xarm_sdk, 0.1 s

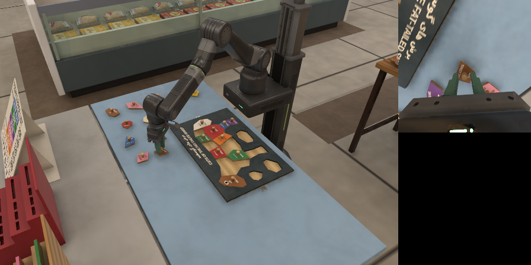R 688 199 30, -1 -1 -100, 74 67 -1, 28. Base. Camera 1014 1163 945, -36 -68 -64, -88 48 -1
arm.set_servo_cartesian([687.9, 199.0, 30.4, -179.5, 0.0, 132.4])
arm.set_gripper_position(219)
base.move(0.0, 0.0, 0.0)

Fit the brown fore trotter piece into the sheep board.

arm.set_servo_cartesian([687.7, 199.4, 24.4, -179.6, 0.0, 132.4])
base.move(0.1, -0.2, 0.0)
